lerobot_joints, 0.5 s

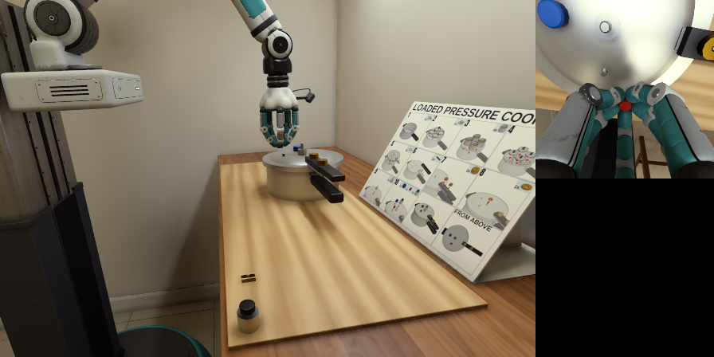R joints -2 36 111 -1 33 137, 555 17 170, 0 -1 -100, -70 -71 1, 13, tips 0 -14 147, 14 -4 146, 9 12 147, -9 12 147, -14 -4 146. Torso joints 862. Base. Camera 375 -828 328, 16 94 -30, 98 -18 -4
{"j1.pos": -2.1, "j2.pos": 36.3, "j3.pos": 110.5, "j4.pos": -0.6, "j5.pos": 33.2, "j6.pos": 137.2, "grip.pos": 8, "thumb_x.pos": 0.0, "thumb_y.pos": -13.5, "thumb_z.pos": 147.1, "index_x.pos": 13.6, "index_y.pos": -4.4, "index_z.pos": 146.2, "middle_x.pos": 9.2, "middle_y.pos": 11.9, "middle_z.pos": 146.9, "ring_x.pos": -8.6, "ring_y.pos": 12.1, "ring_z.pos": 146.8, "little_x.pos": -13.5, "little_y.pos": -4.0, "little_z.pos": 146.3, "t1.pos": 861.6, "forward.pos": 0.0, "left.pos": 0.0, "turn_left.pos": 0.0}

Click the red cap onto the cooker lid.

{"j1.pos": -5.6, "j2.pos": 37.3, "j3.pos": 107.1, "j4.pos": 0.0, "j5.pos": 35.5, "j6.pos": 140.0, "grip.pos": 0, "thumb_x.pos": 0.0, "thumb_y.pos": -2.9, "thumb_z.pos": 141.2, "index_x.pos": 2.2, "index_y.pos": -0.4, "index_z.pos": 139.2, "middle_x.pos": 1.4, "middle_y.pos": -0.5, "middle_z.pos": 138.9, "ring_x.pos": -0.4, "ring_y.pos": 0.0, "ring_z.pos": 139.2, "little_x.pos": -1.5, "little_y.pos": 0.5, "little_z.pos": 139.4, "t1.pos": 861.7, "forward.pos": 0.0, "left.pos": 0.0, "turn_left.pos": 0.0}
